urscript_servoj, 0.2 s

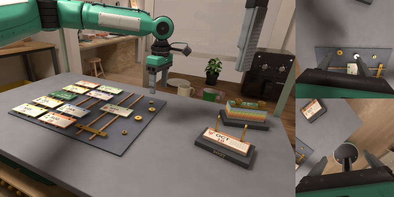R joints 118 27 -90 102 -63 97 -103, 497 -59 335, 0 0 -100, 0 -100 0, 110. L joints 105 55 -108 89 99 -84 -32, 635 381 136, 0 -1 -100, -90 -43 0, 72. Torso joints 620. Base. Camera 269 -131 387, 48 77 -43, 86 -51 4
servoj([2.0602, 0.4703, -1.5707, 1.7862, -1.0967, 1.6892, -1.7969]) # right
rq_move(0) # right
servoj([1.8387, 0.9534, -1.8880, 1.5597, 1.7291, -1.4697, -0.5518]) # left
rq_move(88) # left
set_torso([0.620])
set_base([0.000, 0.000, 0.0000])

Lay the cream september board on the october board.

servoj([2.0605, 0.4700, -1.5709, 1.7852, -1.0966, 1.6900, -1.7974]) # right
servoj([1.8582, 1.0648, -1.9020, 1.5678, 1.7089, -1.4947, -0.6338]) # left
set_base([0.000, 0.000, -0.0001])
